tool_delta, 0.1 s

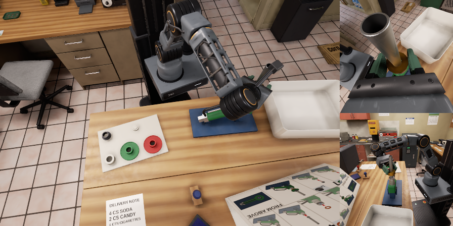R 270 492 370, 59 47 65, 74 -1 -67, 50. Base. Camera 741, -4 87 49, 100 5 0

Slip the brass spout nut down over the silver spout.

R485500507515500492491 B500500500
